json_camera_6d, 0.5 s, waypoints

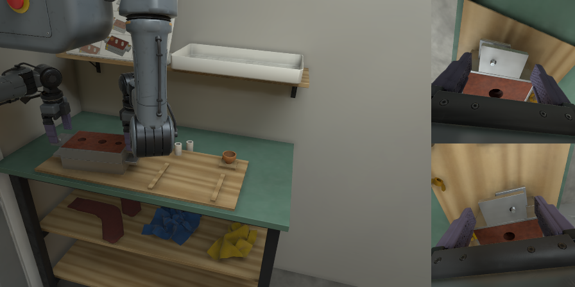R -279 -11 1114, -6 87 48, -15 47 -87, 94. L -555 -39 1134, -3 87 50, 6 -49 87, 94. Base. Camera 651, 5 -88 -47
{"right": {"position": [-0.279, -0.011, 1.114], "rotation": [0.986, 0.123, -0.109, -0.154, 0.472, -0.868], "gripper": 0.094}, "left": {"position": [-0.555, -0.039, 1.134], "rotation": [-0.998, -0.059, 0.036, 0.061, -0.493, 0.868], "gripper": 0.094}, "base": [0.000, 0.000, 0.000]}

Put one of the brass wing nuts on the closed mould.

{"right": {"position": [-0.234, -0.030, 1.085], "rotation": [0.750, 0.414, -0.516, -0.660, 0.410, -0.630], "gripper": 0.094}, "left": {"position": [-0.505, -0.073, 1.131], "rotation": [-0.882, 0.337, -0.329, -0.468, -0.541, 0.699], "gripper": 0.052}, "base": [0.000, 0.000, 0.000]}
